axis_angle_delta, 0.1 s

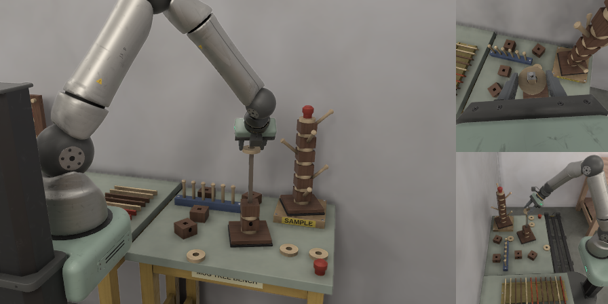R 482 -306 1026, 66 22 -72, 31 -95 0, 51. Base. Camera -635 -524 1391, 92 24 -32, 25 -97 1

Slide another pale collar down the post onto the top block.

position: 0.0 0.0 -4.7; rotation: -0.07 0.00 -1.00 0.5; gripper: 4.1
base: 0.0 0.0 0.0
